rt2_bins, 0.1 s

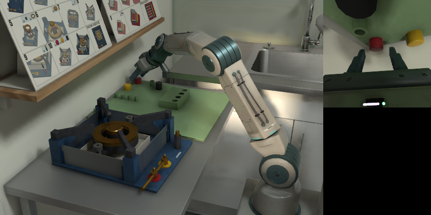R 673 -325 42, 65 -23 -72, 33 94 0, 52. Base. Camera 57 1060 623, 31 -85 -43, -94 -34 -1

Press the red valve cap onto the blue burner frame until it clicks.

0 128 128 126 128 128 128 134 128 128 128
